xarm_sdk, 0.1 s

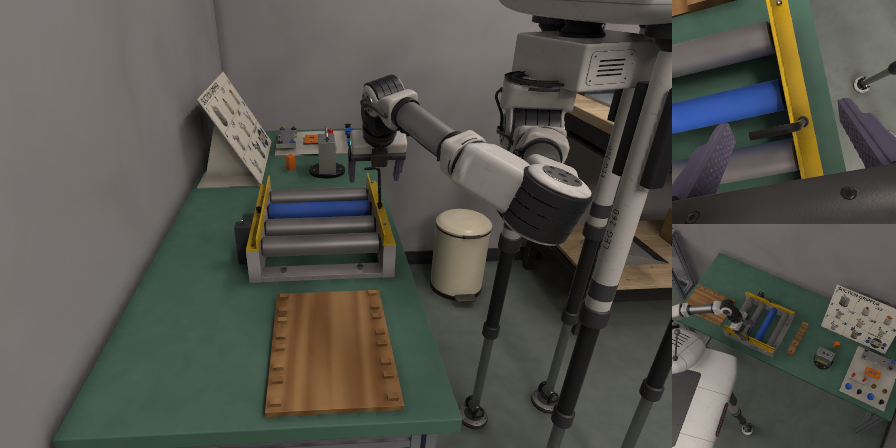R 523 -132 163, -10 -46 -88, -98 21 0, 88. Base. Camera 846 779 553, -22 -86 -47, -97 25 -1
arm.set_servo_cartesian([523.2, -131.7, 162.9, 179.7, -28.1, -101.7])
arm.set_gripper_position(682)
base.move(0.0, 0.0, 0.0)

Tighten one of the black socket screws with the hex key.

arm.set_servo_cartesian([527.0, -132.9, 169.8, 180.4, -16.6, -102.0])
base.move(-0.1, 0.0, 0.0)
